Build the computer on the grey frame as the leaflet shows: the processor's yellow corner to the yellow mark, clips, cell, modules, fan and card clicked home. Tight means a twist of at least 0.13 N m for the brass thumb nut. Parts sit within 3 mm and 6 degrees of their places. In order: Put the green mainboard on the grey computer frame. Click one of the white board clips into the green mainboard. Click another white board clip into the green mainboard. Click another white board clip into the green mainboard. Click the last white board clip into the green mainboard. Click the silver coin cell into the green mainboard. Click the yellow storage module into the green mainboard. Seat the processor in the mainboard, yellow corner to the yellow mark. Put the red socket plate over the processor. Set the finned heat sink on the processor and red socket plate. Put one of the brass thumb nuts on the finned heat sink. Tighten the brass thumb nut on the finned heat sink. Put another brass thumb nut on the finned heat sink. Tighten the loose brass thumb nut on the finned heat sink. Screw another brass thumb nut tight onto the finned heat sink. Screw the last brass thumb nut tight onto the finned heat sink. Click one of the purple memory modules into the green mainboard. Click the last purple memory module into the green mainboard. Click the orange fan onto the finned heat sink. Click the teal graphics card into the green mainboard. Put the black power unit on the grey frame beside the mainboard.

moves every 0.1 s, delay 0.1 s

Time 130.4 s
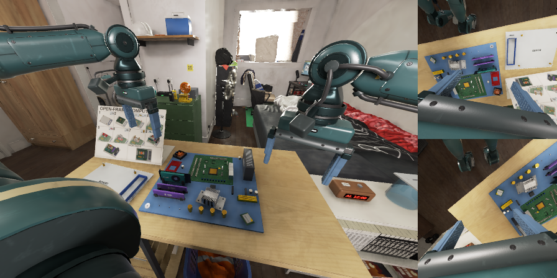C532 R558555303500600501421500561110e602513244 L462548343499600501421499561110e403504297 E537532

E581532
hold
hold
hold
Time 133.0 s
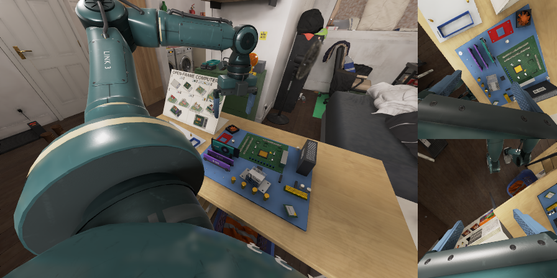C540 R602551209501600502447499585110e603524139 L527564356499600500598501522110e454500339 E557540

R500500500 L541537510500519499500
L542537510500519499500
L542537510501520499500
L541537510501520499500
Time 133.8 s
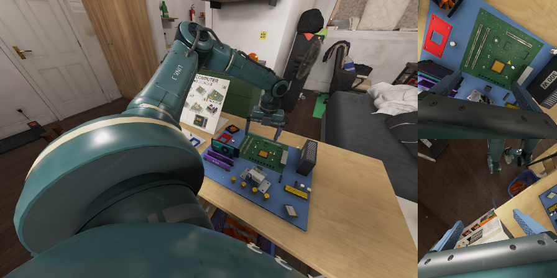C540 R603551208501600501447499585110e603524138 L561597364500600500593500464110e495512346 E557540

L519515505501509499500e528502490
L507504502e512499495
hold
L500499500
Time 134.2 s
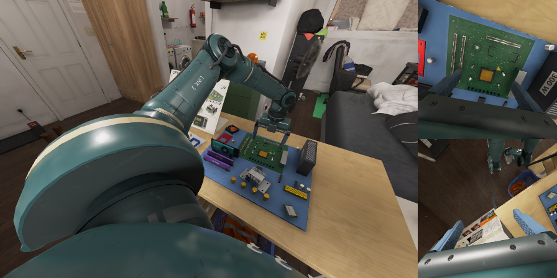C540 R603551208501600502447499585110e603525138 L570605366499600500587501451110e507516343 E557540

hold
hold
hold
L499500501 B500500499
L497500502 B500500497
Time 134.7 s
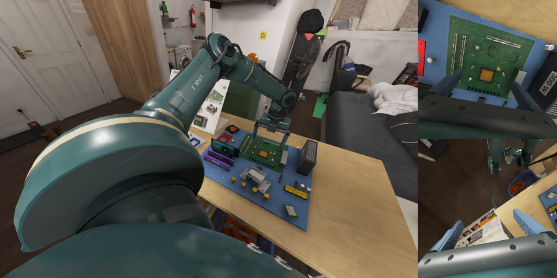C540 R603551208501600502447499585110e603525138 L570605366500600500587500451110e507515343 E557540

L494500503500499500500 B500500495
L492500504500498500500 B500500493
L490500505500498500500 B500500491
L488500505500498500500 B500500489
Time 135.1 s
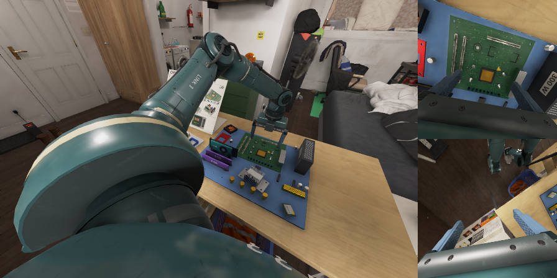C540 R603551208501600502447499585110e603525138 L566605368500600500588500453110e504515344 E557540

L486500506500497500500 B500500487
L484500507500497500500 B500500485
L483500508500497500500 B500500483
L481500508500496500500 B500500482
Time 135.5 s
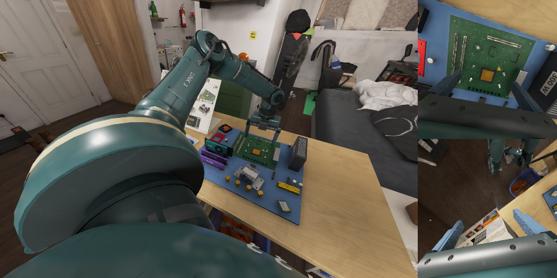C540 R603551208501600502447499585110e603525139 L561605370500600500590500456110e499514345 E557540

L479500508500496500500 B500500481
L478500509500496500500 B500500479
L476500509500495500500 B500500478
L475500508500495500500 B500500478
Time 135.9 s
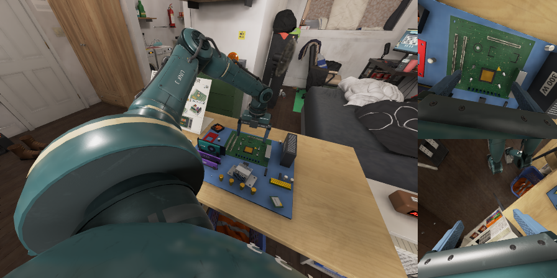C540 R603551208501600502447499585110e603525138 L550605375501600501593500463110e490513348 E557540

L475500508500496501500e481496501 B500500477
Re499496499 L474500508500495501500e481496500 B500500476
L474500507500495500500e479497501 B500500476
L473501507500495500500e477499501 B500500476
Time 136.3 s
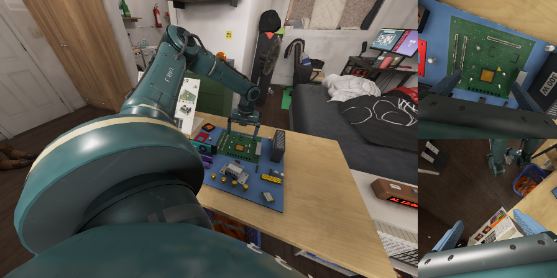C540 R603551208501600502447499585110e602524138 L539605378500600501595500470110e481512348 E557540

L473501507500495500500 B500500476
L474500506500495500500 B500500476
L474500505500496500500 B500500477
L474500505500496501500 B500500478
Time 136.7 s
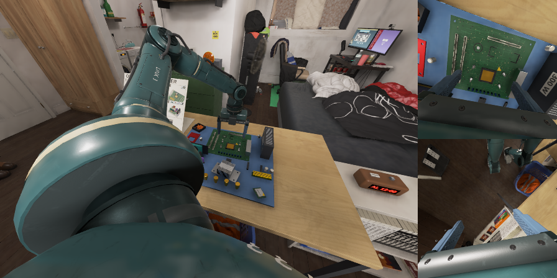C540 R603551208501600502447499585110e602524138 L527605381501600501597500476110e470512348 E557540

L475500504500496501500 B500500479
L477500504500496500500 B500500479
L478500503500496500500 B500500480
L479500503500496500500 B500500481
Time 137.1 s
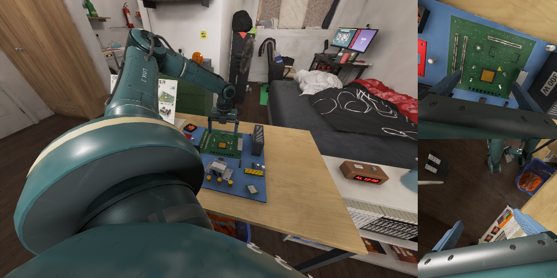C540 R603551208501600502447499585110e602524138 L517605382500600501598500482110e461514347 E557540

L481500502499496500500 B500500483
L482501501499497501500 B500500485
L485501501500497501500 B500500487
L487500501e490501497 B500500489
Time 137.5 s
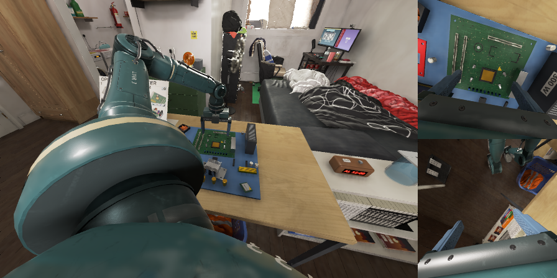C540 R603551208501600502447499585110e602524138 L510605383500600500599500487110e454516346 E557540

L490500501500498500500e491500497 B500500491
L492500501e493501498 B500500493
L494500500500499500500 B500500494
L496500500
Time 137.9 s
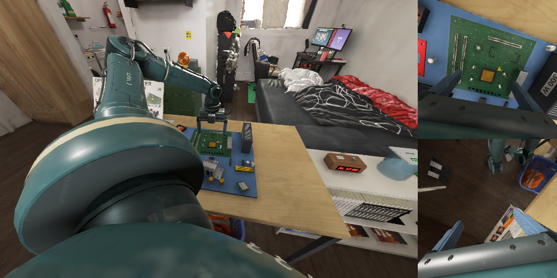C540 R603551208501600502447499585110e602524138 L506605383500600500599500489110e450516345 E557540

hold
hold
hold
hold
L502508501500501500500
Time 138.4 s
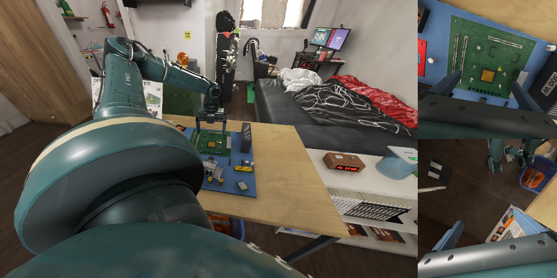C540 R603551208501600502447499585110e602524138 L506605383500600501599500489110e450517345 E557540

L504516502500503500500
L504523502
L503526501500502500500
L501522500
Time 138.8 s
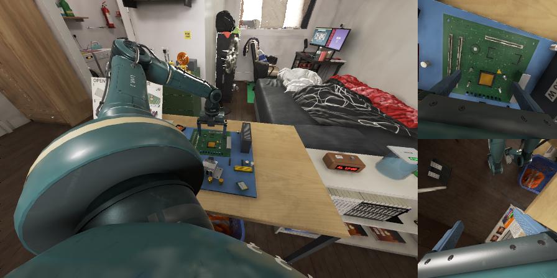C540 R603551208501600502447499585110e602524138 L507611384500600500599500487110e453519347 E557540

L501516500
L501508501
hold
hold
